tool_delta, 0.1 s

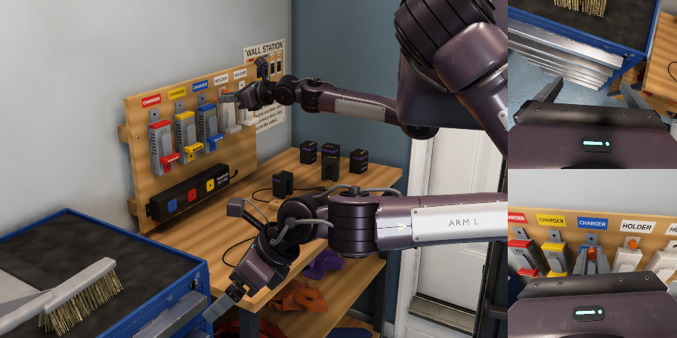R -98 360 1455, -86 19 46, 45 -11 89, 16. L -59 501 701, -60 76 23, 34 -1 94, 110. Base. Camera 719, -1 37 93, 100 3 0

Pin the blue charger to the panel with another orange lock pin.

R500496515491513508484 B500500500
